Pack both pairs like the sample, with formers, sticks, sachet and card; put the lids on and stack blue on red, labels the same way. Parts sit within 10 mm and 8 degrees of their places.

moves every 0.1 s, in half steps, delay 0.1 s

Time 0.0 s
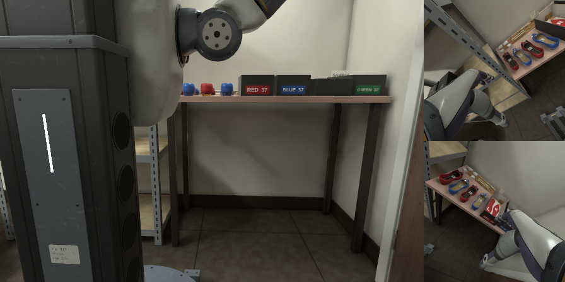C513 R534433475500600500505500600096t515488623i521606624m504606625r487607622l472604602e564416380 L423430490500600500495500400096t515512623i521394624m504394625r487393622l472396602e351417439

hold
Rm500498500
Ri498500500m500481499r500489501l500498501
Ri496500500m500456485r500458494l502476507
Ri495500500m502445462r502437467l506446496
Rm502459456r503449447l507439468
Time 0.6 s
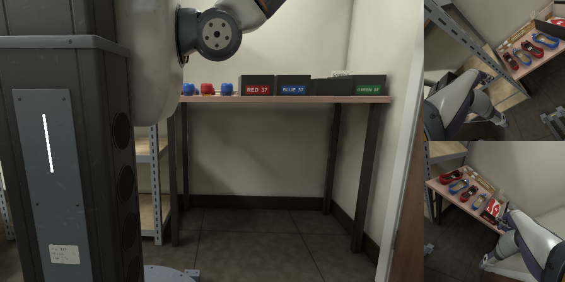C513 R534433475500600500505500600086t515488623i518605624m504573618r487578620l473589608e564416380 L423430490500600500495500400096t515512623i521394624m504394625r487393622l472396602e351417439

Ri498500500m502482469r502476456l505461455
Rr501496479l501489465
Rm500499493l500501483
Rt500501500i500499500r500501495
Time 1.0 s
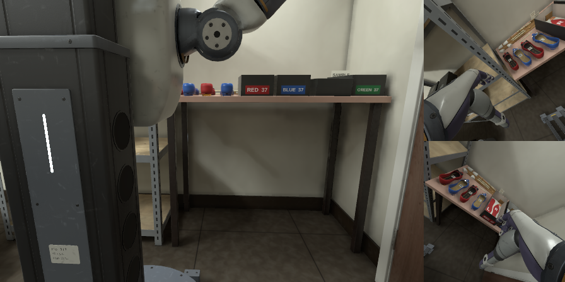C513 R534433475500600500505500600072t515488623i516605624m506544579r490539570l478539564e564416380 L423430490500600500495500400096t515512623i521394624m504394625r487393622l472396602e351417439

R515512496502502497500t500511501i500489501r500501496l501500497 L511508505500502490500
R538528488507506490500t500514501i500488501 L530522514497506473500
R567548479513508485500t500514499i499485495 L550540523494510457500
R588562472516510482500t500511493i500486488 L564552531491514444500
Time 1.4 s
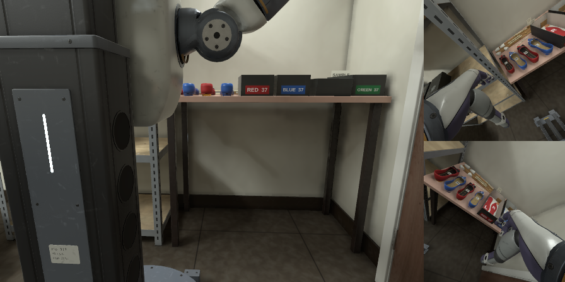C513 R539437473504600503507497600054t515499624i516594625m506544575r490540566l479539560e566418378 L427433491511599499493499400096t515512623i521394624m504394625r487393622l472396602e350419440

R601572469516512477500t500513485i500486483 L573560535488516437500
R604576468517512476500t500511485i501490488 L577562537487516435500e469582540
R594572471515512476500t501511489i501491494 L570560533487516439500e475580536
R581562476512508479500t501505495i501497499 L561552528487514446500e484576533
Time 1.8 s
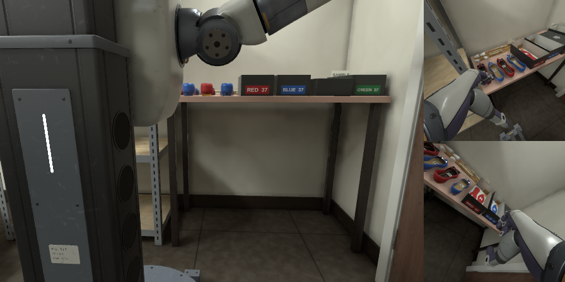C513 R559451468519597514513483598030t516515610i516576608m506543575r490540566l479539560e578437368 L444444498550586488481497402096t515512623i521394624m504394625r487393622l472396602e344433448

R572554478509508480500t501504498e515572459 L556548528488512452500e491574533
R576556476509508480500t501507498i501496498m500500498r500500498l500500498e484526422 L560552530487514449500e501582537
R590562470510510475500t500502500i500499500m500500499r500500499l500500499e464496399 L567556530483516444500e510594541
R598572466511508474500t500505499i501493498m500500498r500500499l500500499 L573564532481518440500
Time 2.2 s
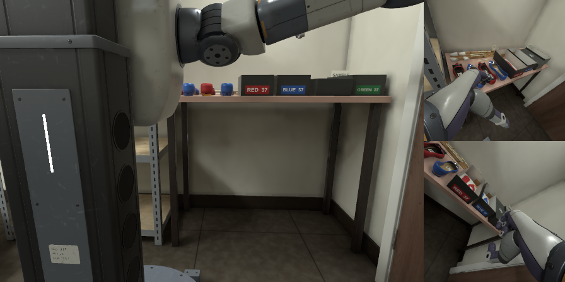C513 R576462464533592520516474595020t517522606i517572607m506544574r490540565l479539559e581453359 L457453503574562474470496405096t515512623i521394624m504394625r487393622l472396602e342448455

R601576469511506474500t500499501i500500501m500500501r500500501l500500501 L579568534480518439500
R604580471510506475500t500503499i500495499m500500499r500500499l501500500e462500429 L580580532478518438500
R601578471510506475500t500498500i499503501m500500501r500500501l500500501e470504449 L578584526475518438500
R600576470509506474500 L568598514474518440500
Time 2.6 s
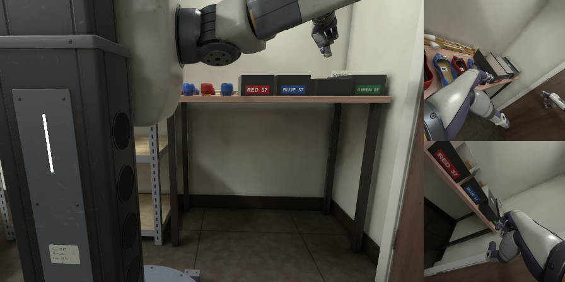C513 R597477458550583525514464592016t517524606i517568607m506543573r490540565l479539559e573453342 L473466508588521457456499410096t515512623i521394624m504394625r487393622l472396602e350475465

R601576469509506474500t500498501 L559614500472516443500
R602582470507506473500 L541628477470514452500
R599584475506504475500 L514626456474512467500
R582588492504506481500 L484618437483508483500e498606423
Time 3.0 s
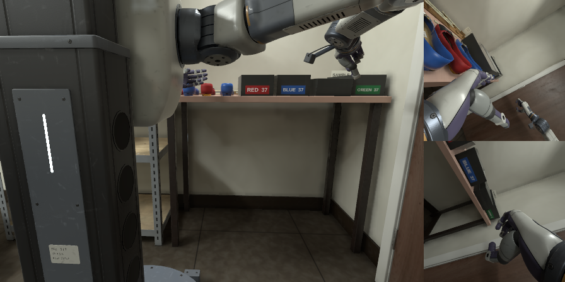C513 R617493452565571527510456589020t517523607i517571607m506543574r490540566l479539560e571460335 L483487506583481448446499416096t515512623i521394624m504394625r487393622l472396602e368516461

R560592513501508488500 L460606428492504497500
R510572541498510503500 L445594422499500509500
R453536562495510521500e535514561 L436586418504498515500
R409500573494508533500e537494568 L427576416510496517500e444508455
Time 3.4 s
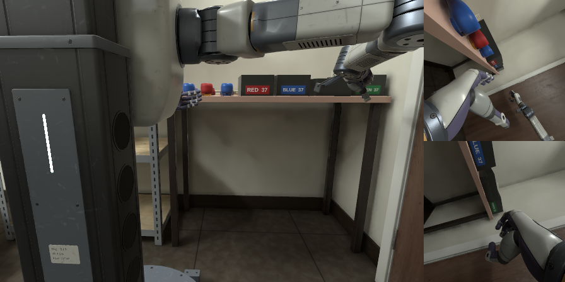C513 R626508456568569524514455588020t517523607i517571607m506543574r490540566l478539560e575473340 L475508492582478448445495416096t515512623i521394624m504394625r487393622l472396602e363533446

R393482571492506536500e534492573 L421570414516496519500e402498423
R393478568491504537500e532496579 L419568413519494518500e403492416
R392474566491502537500e530502585 L419566413522492518500
R392472566489500536500 L421566414523494516500
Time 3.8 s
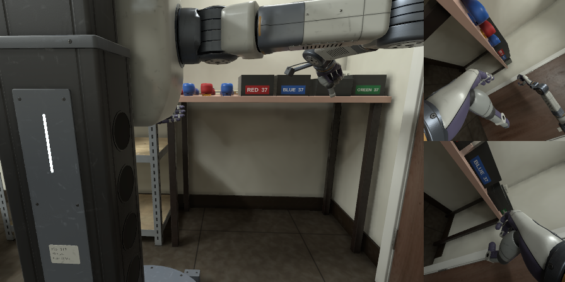C513 R604506470550585518527465590020t517523607i517571607m506543574r490540566l478539560e582472354 L459523475586494450449497414096t515512623i521394624m504394625r487393622l472396602e343533430

R391472567488498538500 L419566413524494515500
R394472567486496537500 L419566413525494510500
R394472567486496537500 L420568412526494509500
R395472565485494536500 L420568412527494507500
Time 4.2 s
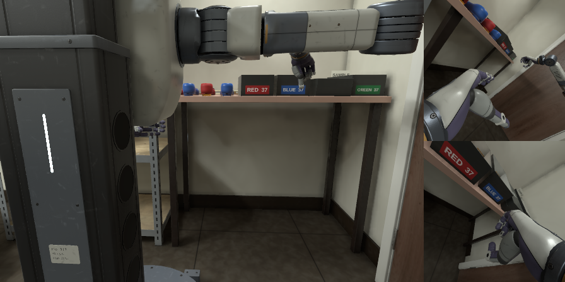C513 R582501483526596511533481593020t517523607i517571607m506543574r490540566l478539560e587473374 L443537457589510455454508412096t515512623i521394624m504394625r487393622l472396602e329531407

R399476563486494534500 L422568413527494504500
R415478555488494528500 L423568416526496501500e491480374
R436484543491496523500 L424566417527496500500e503480382
R463490525495496514500 L433558428524496497500e511484402
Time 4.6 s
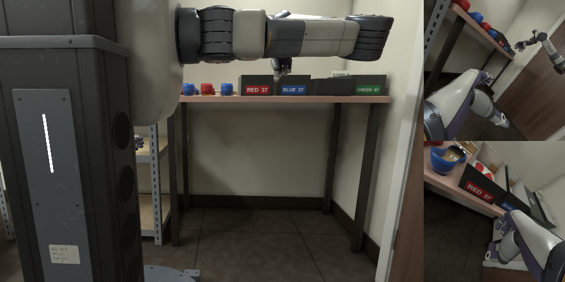C513 R562496494505600502531497595020t517523607i517571607m506543574r490540566l478539560e587473397 L427551440590521461457523413096t515512623i521394624m504394625r487393622l472396602e324527380

R483496510498498506500 L449546444520496497500
L470528466
hold
hold
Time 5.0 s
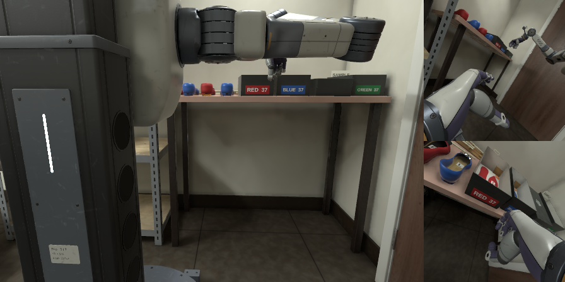C513 R558495496500600500530500595020t517523607i517571607m506543574r490540566l478539560e586473402 L418559430591524466460534415096t515512623i521394624m504394625r487393622l472396602e326524364

hold
L500500500500500500500
hold
hold
B502500502
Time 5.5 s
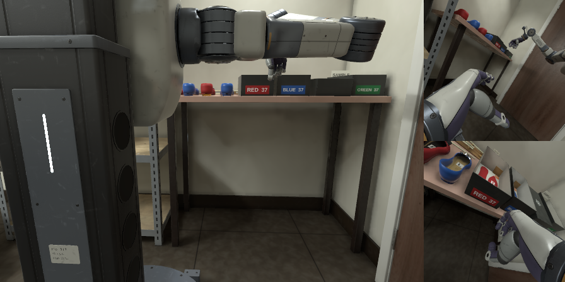C513 R558495497500600500530500595020t517523607i517571607m506543574r490540566l478539560e586473402 L418559430591524466460534415096t515512623i521394624m504394625r487393622l472396602e326524364

B504500506
B506500509
B508500512
B509500513
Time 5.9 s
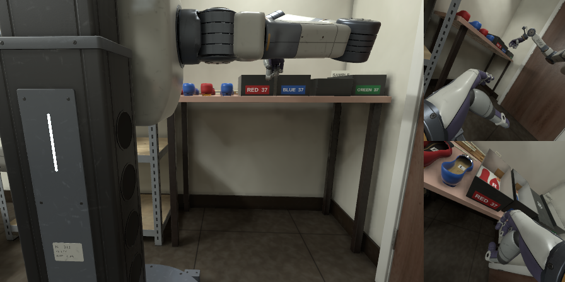C513 R556495500500600500529500596020t517523607i517571607m506543574r490540566l478539560e586473405 L417559432592524468461534414096t515512623i521394624m504394625r487393622l472396602e327524364

B509500514
B508500512
L500500500 B507499510
B505499506
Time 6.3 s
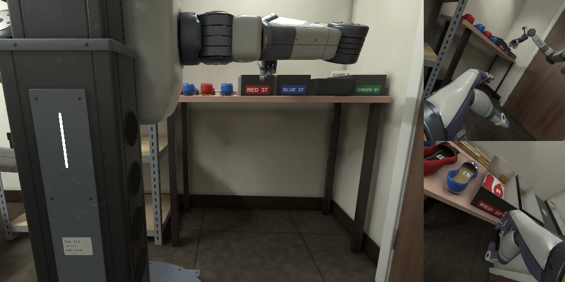C513 R551495508500600500525500597020t517523607i517571607m506544574r490540566l478539560e585473414 L415559434593524471464534413096t515512623i521394624m504394625r487393622l472396602e327524363

hold
B501501501
hold
B501500501
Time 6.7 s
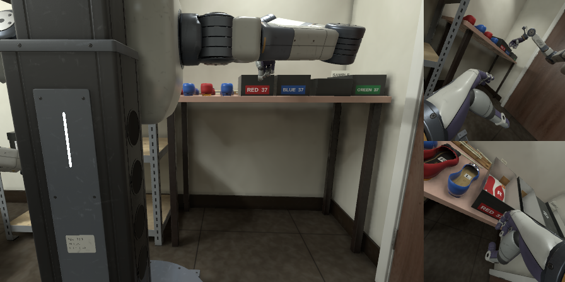C513 R550495510500600500524500597020t517523607i517571607m506543574r490540566l478539560e584473417 L414559435593524472465534413096t515512623i521394624m504394625r487393622l472396602e327524363

B501499502
B501499503
B502500503
B503501503
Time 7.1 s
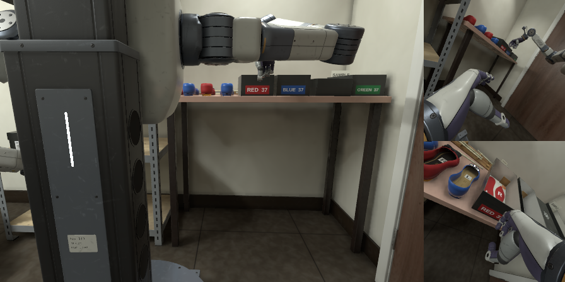C513 R549495511500600500524500597020t517523607i517571607m506544574r490540566l478539560e584473418 L415559435593524473466534412096t515512623i521394624m504394625r487393622l472396602e328524363

B503500504
B503499505
B503499505
B504500505
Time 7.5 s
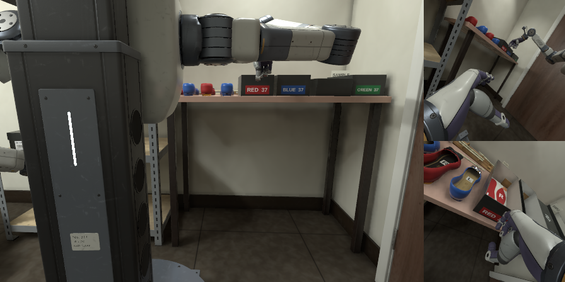C513 R548495513500600500523500597020t517523607i517571607m506544574r490540566l478539560e584473421 L414559436593524474467534412096t515512623i521394624m504394625r487393622l472396602e328524362

B504500505
B504500506
B504500507
B505499507
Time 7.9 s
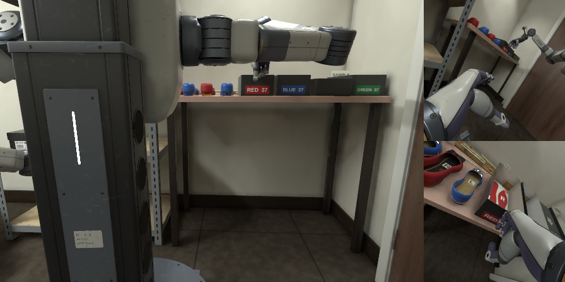C513 R546495516500600500521500598020t517523607i517571607m506544574r490540566l478539560e583473424 L413559437594524475468534411096t515512623i521394624m504394625r487393622l472396602e328524362

B505499507
B505500507
B505500507
B506499508
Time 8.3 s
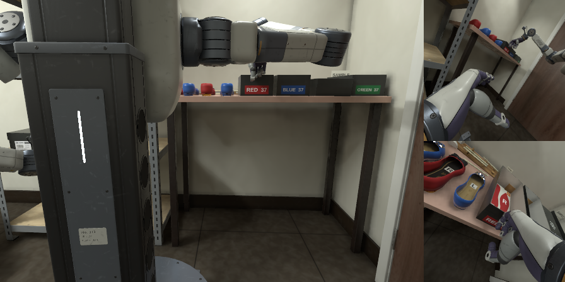C513 R543495520500600500519500598020t517523607i517571607m506543574r490540566l478539560e582473429 L412559438594524477470534411096t515512623i521394624m504394625r487393622l472396602e328524362

B506499508
B506499508
B505499508
B505499508
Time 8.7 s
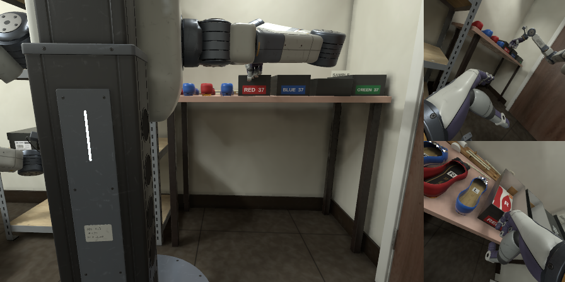C513 R540495525500600500517500599020t517523607i517571607m506543574r490540566l478539560e581473435 L411559440595524479472534410096t515512623i521394624m504394625r487393622l472396602e329524362

B506500508
B506500508
B506499508
B505498508
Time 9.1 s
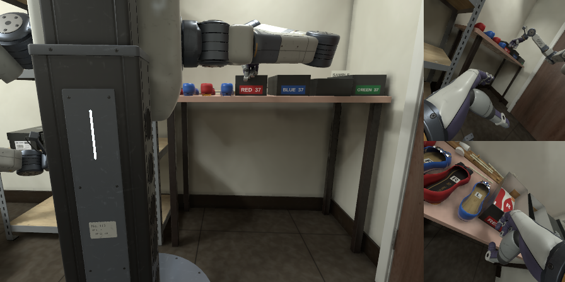C513 R536495529500600500515500599020t517523607i517571607m506543574r490540566l478539560e580473440 L409559442595524481474534409096t515512623i521394624m504394625r487393622l472396602e329524361

B505499508
B505500508
R499500502i500501501 B505499507
B505498507
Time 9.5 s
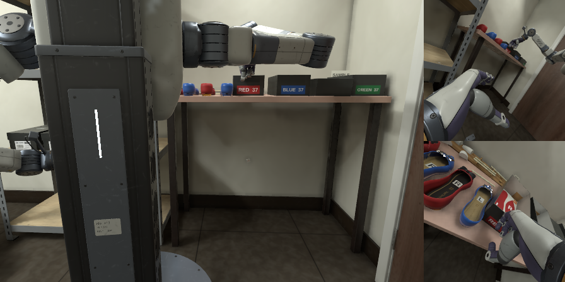C513 R533495533500600500512499599020t517523607i517571607m506543574r490540566l478539560e579473445 L408559443596524484476534409096t515512623i521394624m504394625r487393622l472396602e330524361

B505499507
Ri500501500 B505500507
B505499506
B504499506
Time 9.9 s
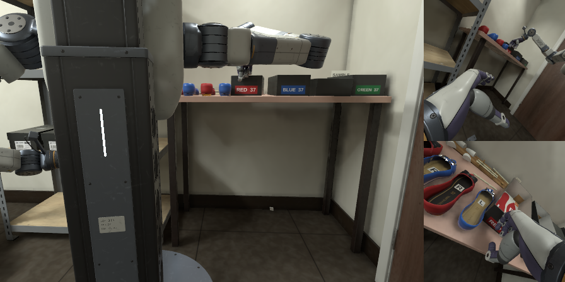C513 R531495537500600501510499599019t517523607i517570608m506543574r490540566l478539560e578473449 L407559444596524486478534409096t515512623i521394624m504394625r487393622l472396602e331524360

B504499505
Ri500504500 B503499505
Ri499505500 B503499505
Ri499507500 B503500505
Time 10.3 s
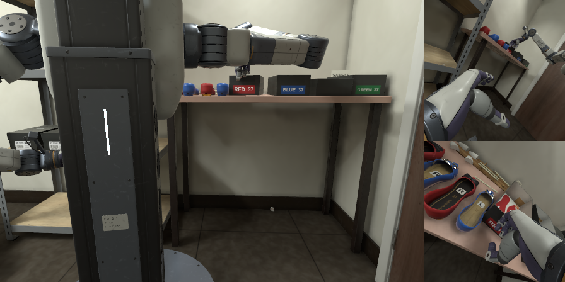C513 R529494539500600502509498600018t517522607i517568608m506543574r490540566l478539560e578473453 L407558445596524487479534408096t515512623i521394624m504394625r487393622l472396602e332524360

B503500504
Ri499509500 B502499503
B502499502
Ri499510500 B502500502
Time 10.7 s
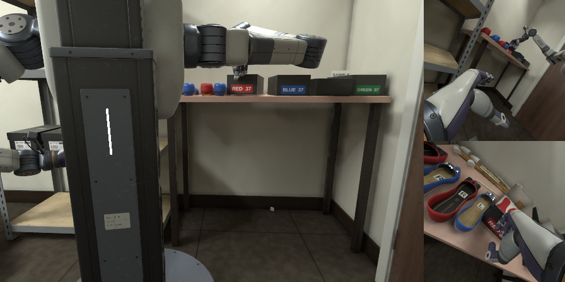C513 R527494540500600504507496600018t517523607i517567607m506543574r490540566l478539560e577473454 L406558445596524488480534408096t515512623i521394624m504394625r487393622l472396602e332524360

Ri499511500
Ri499512500
Ri499513500 B500500501
B501500502
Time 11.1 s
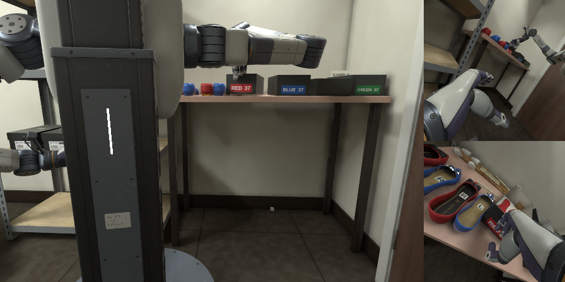C513 R526493540500600505507495600019t517523607i517569607m506543574r490540566l478539560e577473455 L406558445596524488480534408096t515512623i521394624m504394625r487393622l472396602e332524360

Ri499512500 B502499503
B504499505
Ri499512500 B505499507
B507498509
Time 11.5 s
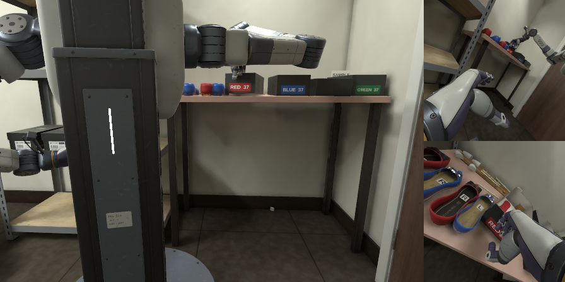C513 R524492541500600507505493600019t517523607i517570607m506543574r490540566l478539560e577473456 L405558445597524489481534408096t515512623i521394624m504394625r487393622l472396602e332524360

B508498511
Ri499513500 B509498512
Ri498514499 B509497513
Ri498515499 B510497514
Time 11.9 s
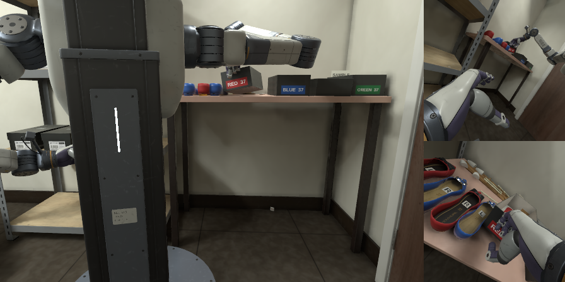C513 R518490546501599511500489599019t517523607i518569608m506543574r490540566l478539560e575472462 L403558447597524493484535408096t515512623i521394624m504394625r487393622l472396602e334524360

B511497515
Ri497513499 B511497515
B510497515
Ri498499500 B510497515
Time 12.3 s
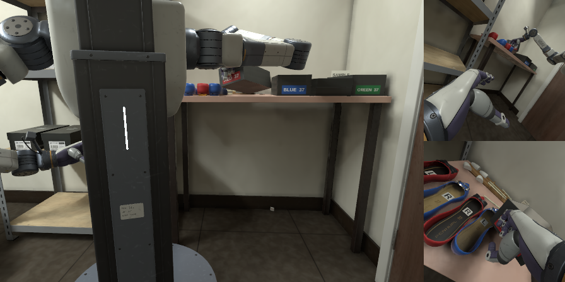C513 R513494557502600507497493600026t517523607i516583607m506544574r490540566l479538559e573473473 L402559451597524497488534407096t515512623i521394624m504394625r487393622l472396602e336524359

Ri501490501 B509497514
Ri501489501 B508497513
Ri501492501 B507497512
B507497512
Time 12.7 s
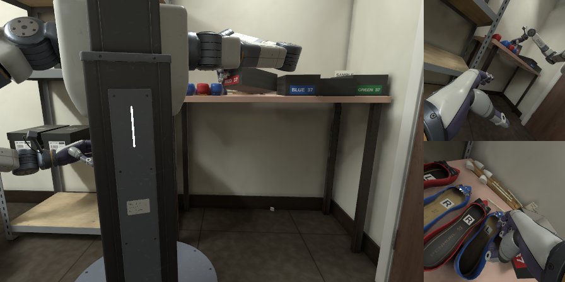C513 R508495564500600501495499600022t517522607i516574608m506544574r490540566l479539560e568473484 L400559453597524500492534406096t515512623i521394624m504394625r487393622l472396602e337524359

Ri500498500 B506498510
B505498508
B504499505
B503499503
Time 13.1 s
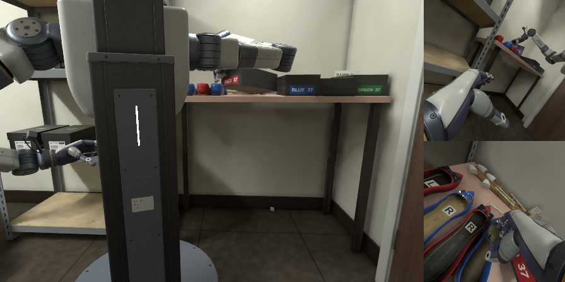C513 R504495568500600500492500600020t517523607i517572608m506544574r490540566l479539560e566473491 L399559455597524503495534406096t515512623i521394624m504394625r487393622l472396602e339524358

B502499503
B507497512
B518493528
B529487545
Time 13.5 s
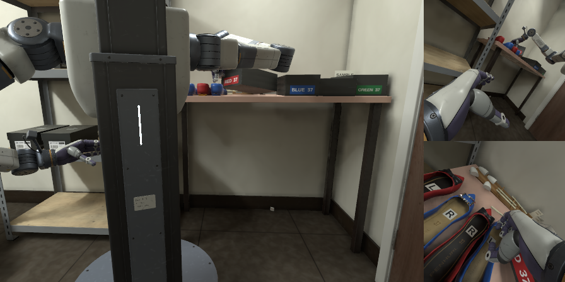C513 R501495571500600501490499599020t517523607i517571608m506544574r490540566l479539560e565473494 L398558455597524505497534406096t515512623i521394624m504394625r487393622l472396602e340524358

B535484553
B531485549
B521489534
hold
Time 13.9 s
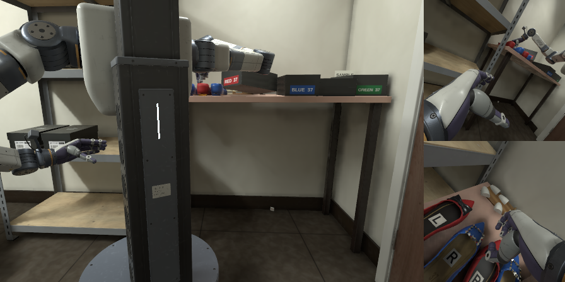C513 R478496592500600500476500597020t517523607i517571608m506544574r490540566l479539560e553473523 L393559463595524518510533406096t515512623i521394624m504394625r487393622l472396602e348524358

hold
hold
hold
hold
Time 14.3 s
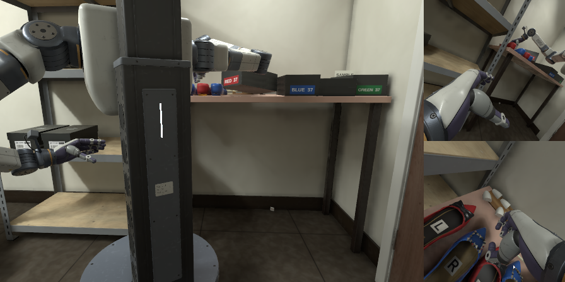C513 R477495593500600500475500597020t517523607i517571608m506544574r490540566l479539560e551472528 L393559463595524520511534406096t515512623i521394624m504394625r487393622l472396602e350524358

hold
hold
R500498500 L500498500
R500492500e500490500 L500490500e500490500
R500478500e500478500 L500478500e500478500
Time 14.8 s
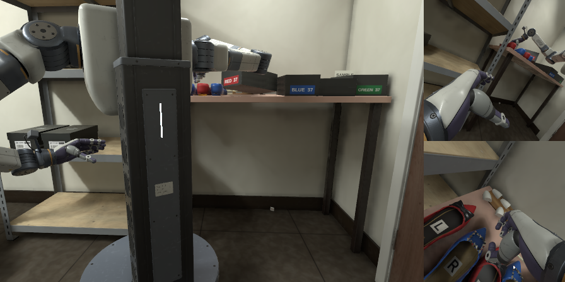C513 R477495593500600500475500597020t517523607i517571608m506544574r490540566l479539560e551473528 L393558463595524520511534406096t515512623i521394624m504394625r487393622l472396602e350524358

R500462500e500464500 L500464500e500464500
R500450500e499456502 L500452500e498456499
R500446500e499454502 L500448500e497450498
R500450500e499454502 L500450500e498452499
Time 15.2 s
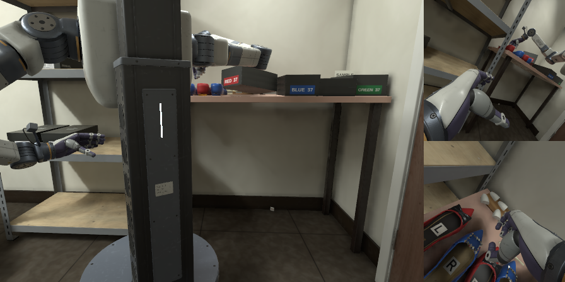C513 R477488593500600500475500597020t517523607i517571608m506544574r490540566l479539560e550466528 L393552463595524520511534406096t515512623i521394624m504394625r487393622l472396602e350518358

R500456500e500456500 L500454500e500454500
R500458500e500456500 L500456500e503456500
R500454500e500454500 L500454500e500454500
R500454500e500454500 L500454500e500454500
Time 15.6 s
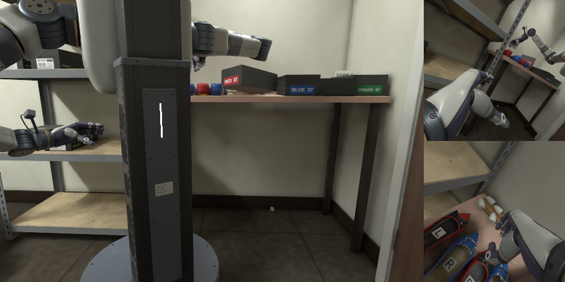C513 R477478593500600500475500597020t517523607i517571608m506544574r490540566l479539560e550457528 L393542463595524520511534406096t515512623i521394624m504394625r487393622l472396602e350508358

R500452500e500452500 L500454500e500454500
R500456500e500454500 L500456500e500456500
R500458500e500456500 L500458500e500458500
R500460500e500458500 L500458500e500458500
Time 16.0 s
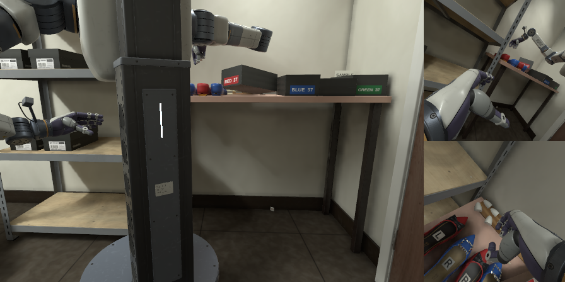C513 R477469593500600500475500597020t517523607i517571608m506544574r490540566l479539560e550448528 L393533463595524520511534406096t515512623i521394624m504394625r487393622l472396602e350499358

R500462500e501458498 L500462500e502460501
R500468500e502460497 L500470500e505462503
R500484500e502474497 L500484500
hold
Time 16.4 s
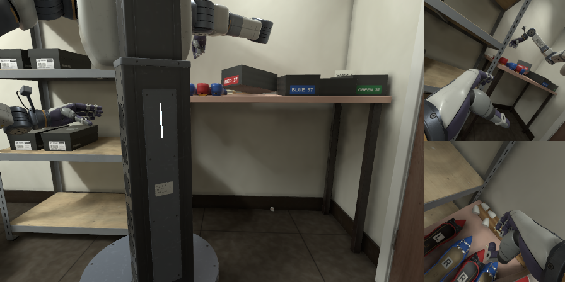C513 R477461593500600500475500597020t517523607i517571608m506544574r490540566l479539560e550439528 L393525463595524520511534406096t515512623i521394624m504394625r487393622l472396602e350491358

hold
hold
hold
hold
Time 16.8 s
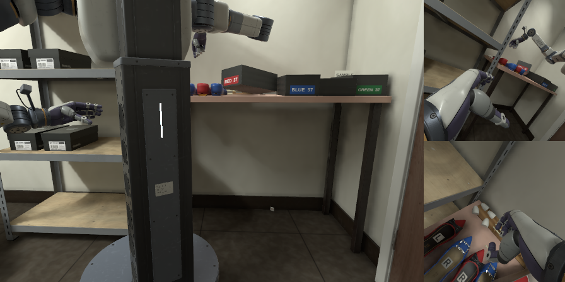C513 R477461593500600500475500597020t517523607i517571608m506544574r490540566l479539560e551438528 L393524463595524520511534406096t515512623i521394624m504394625r487393622l472396602e350490358

R500494500 L500494500
R500486500e500488500 L500486500e500486500
R500474500e500474500 L500474500e500474500
R500462500e500460500 L500462500e500462500
R500452500e499456502 L500452500e500456497
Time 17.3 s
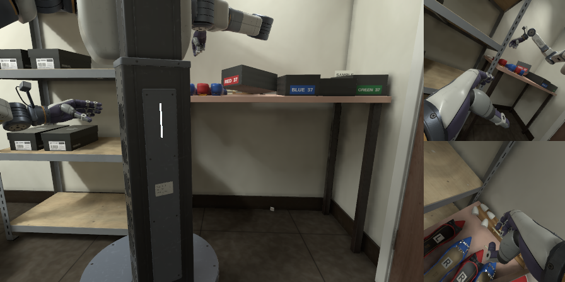C513 R476458593500600500475500597020t517523607i517571608m506544574r490540566l479539560e551436528 L393522463595524520511534406096t515512623i521394624m504394625r487393622l472396602e350487358

R500444500e498454503 L500444500e498450496
R500450500e499456502 L500452500e498452499
R500452500e500454500 L500452500e498452499
R500454500e500454500 L500454500e500454500
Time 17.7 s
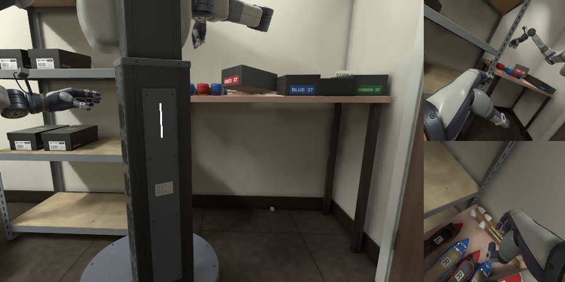C513 R477448593500600500475500597020t517523607i517571608m506544574r490540566l479539560e550427528 L393511463595524520511534406096t515512623i521394624m504394625r487393622l472396602e350478358

R500454500e500454500 L500452500e501454498
R500456500e500456500 L500454500e501454498
R500454500e500454500 L500454500e500454500
R500458500e501454498 L500458500e500456500
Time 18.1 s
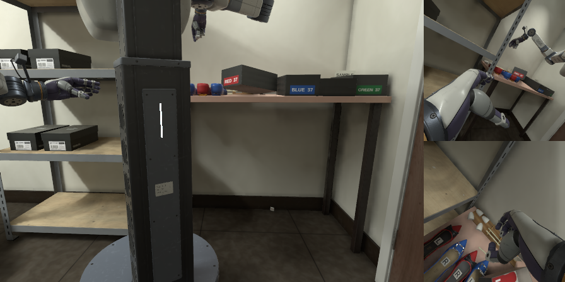C513 R476439593500600500475500597020t517523607i517571608m506544574r490540566l479539560e550417528 L393502463595524520511534406096t515512623i521394624m504394625r487393622l472396602e350468358

R500456500e501454498 L500458500e500456500
R500454500e500456500 L500454500e500456500
R500454500e500458500 L500456500e500456500
R500458500e500456500 L500456500e500456500
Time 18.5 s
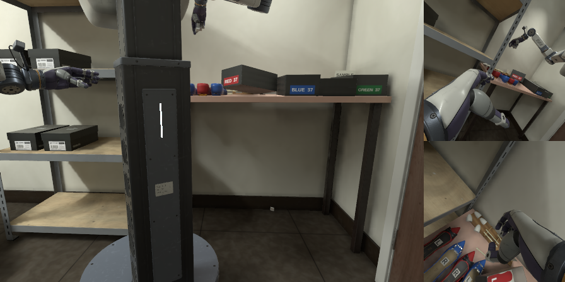C513 R477429593500600500475500597020t517523607i517571608m506544574r490540566l479539560e550408528 L393493463595524520511534406096t515512623i521394624m504394625r487393622l472396602e350459358

R500458500e500456500 L500456500e500456500
R500458500e501456498 L500458500e500456500
R500460500e501458498 L500462500e502458501
R502466501e502456497 L500466500e503460502
